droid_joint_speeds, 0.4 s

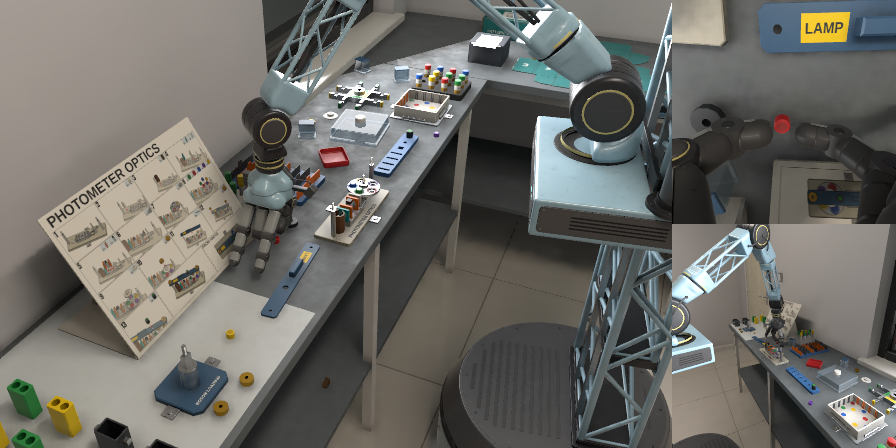R joints 1 47 22 103 -28 36 -42, 698 181 19, 0 0 -100, 16 99 0, 19, tips 0 -22 158, 30 124 157, 0 20 160, -30 123 159. Torso joints 493. Base. Camera 255 1297 888, 22 -79 -58, -97 -25 -1

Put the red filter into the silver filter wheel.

[-0.01, 0.02, -0.01, 0.00, -0.01, -0.02, 0.01, 0.88, 0.000, 0.000, 0.000, 0.000, 0.000, 0.000, 0.000, 0.000, 0.000, 0.000, 0.000, 0.000, 0.000, 0.000, 0.000, 0.000]
